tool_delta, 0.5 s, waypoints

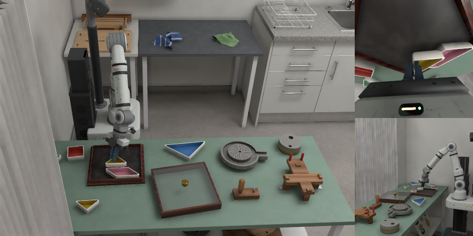R -275 1352 1414, -26 91 -34, 78 -1 -63, 4. Base. Camera 1419, 2 61 79, 100 -3 0

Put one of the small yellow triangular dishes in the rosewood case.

R505500512500500500496 B500500500
